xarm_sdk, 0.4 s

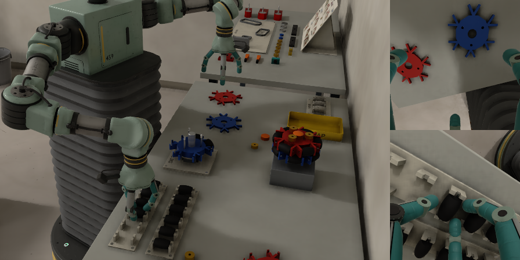R 500 -365 853, 0 0 -100, -35 94 0, 34, tips 0 -34 147, 18 11 147, -18 11 147. L 361 283 1000, 0 -1 -100, 55 -84 1, 139, tips 0 78 147, 67 -39 146, -67 -39 147. Base. Camera 1158 -1076 1651, -48 72 -50, 82 57 2
right.set_servo_cartesian([500.4, -365.1, 852.9, -180.0, 0.2, -159.3])
right.set_gripper_position(206)
right.move_thumb(0.0, -34.4, 146.7)
right.move_index(17.6, 10.6, 147.0)
right.move_middle(-17.7, 10.6, 147.1)
left.set_servo_cartesian([360.6, 283.1, 999.7, 179.7, 0.1, 33.3])
left.set_gripper_position(833)
left.move_thumb(0.0, 77.9, 146.7)
left.move_index(67.0, -38.8, 146.4)
left.move_middle(-67.3, -38.7, 146.7)
base.move(0.0, 0.0, 0.0)

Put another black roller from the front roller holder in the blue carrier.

right.set_servo_cartesian([500.4, -363.6, 851.2, -179.9, 0.3, -159.4])
right.move_thumb(0.0, -34.2, 146.7)
right.move_index(17.8, 10.5, 147.0)
right.move_middle(-17.8, 10.6, 147.0)
left.set_servo_cartesian([360.5, 283.0, 999.8, 179.7, 0.1, 33.3])
left.set_gripper_position(830)
left.move_thumb(0.0, 77.8, 146.8)
left.move_index(66.4, -38.4, 146.4)
left.move_middle(-67.3, -38.6, 146.8)
base.move(0.0, 0.1, 0.0)
